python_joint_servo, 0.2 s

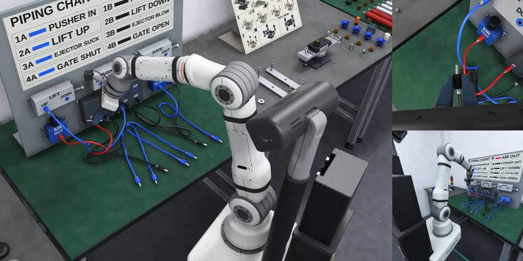R joints 1 10 102 26 48 -55, 608 64 228, 37 32 -87, 65 -76 0, 13. Torso joints 350. Base. Camera -219 809 1222, 37 -62 -69, -83 -55 4
arm.servo_j([0.014, 0.178, 1.780, 0.448, 0.836, -0.965])
arm.gripper.move(0.013)
torso.move(0.350)
base.move(0.000, 0.000, 0.000)

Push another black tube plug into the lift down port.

arm.servo_j([-0.045, 0.198, 1.743, 0.255, 0.728, -0.507])
arm.gripper.move(0.000)
